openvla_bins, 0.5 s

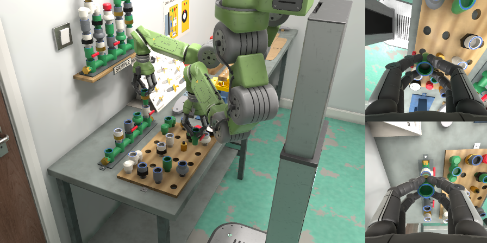R -169 -137 1609, 0 85 53, 90 23 -38, 2, tips 19 -9 144, 18 9 145, -18 16 146, -18 -16 146. L 50 39 1436, 0 85 53, -97 -12 21, 7, tips 19 8 146, 18 -15 146, -18 -18 146, -18 12 146. Base. Camera 904, 0 -85 -53

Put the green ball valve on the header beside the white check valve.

128 128 128 128 128 128 0 128 128 128 128 128 128 128 128 128 128 128 128 38 125 117 128 128 128 1 129 127 127 128 130 127 128 130 127 128 127 128 128 128 128
